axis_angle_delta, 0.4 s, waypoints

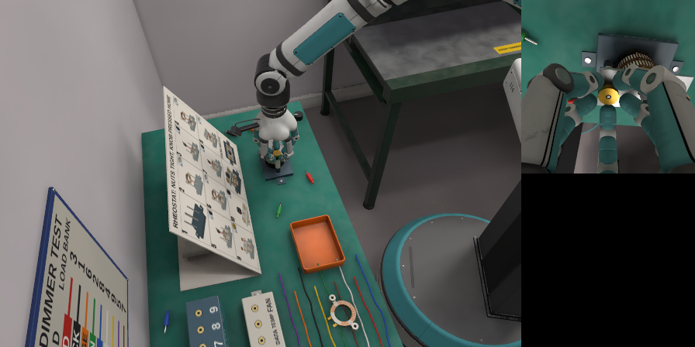R 686 35 94, 0 0 -100, -44 -90 0, 25, tips 0 -21 147, 20 -6 147, 12 16 146, -12 16 146, -19 -6 146. Camera 555 717 884, 16 -60 -78, -98 -17 -7

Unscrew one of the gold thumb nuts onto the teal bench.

position: 0.0 -0.1 0.0; rotation: 0.01 -0.01 -1.00 46.6; gripper: 2.5; thumb: 0.0 0.0 -0.1; index: 0.0 0.0 0.0; middle: 0.1 0.0 0.0; ring: 0.0 0.0 0.0; little: 0.0 0.0 0.0
